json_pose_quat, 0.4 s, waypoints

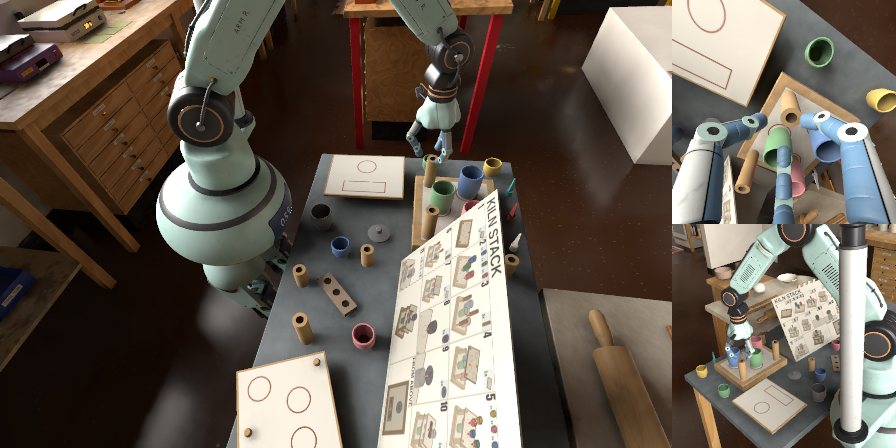R 454 160 150, 0 0 -100, 100 -1 0, 44, tips 0 -30 147, 26 15 147, -26 15 147. Base. Camera 386 -554 705, -18 62 -76, 98 18 -9
{"arm": {"position": [0.454, 0.160, 0.150], "rotation": [0.001, -0.710, -0.705, 0.001], "gripper": 0.044, "thumb": [0.000, -0.030, 0.147], "index": [0.026, 0.015, 0.147], "middle": [-0.026, 0.015, 0.147]}, "base": [0.000, 0.000, 0.000]}

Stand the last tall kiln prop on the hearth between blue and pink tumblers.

{"arm": {"position": [0.378, 0.019, 0.155], "rotation": [0.002, -0.710, -0.705, 0.002], "gripper": 0.046, "thumb": [0.000, -0.031, 0.147], "index": [0.027, 0.015, 0.147], "middle": [-0.027, 0.016, 0.147]}}
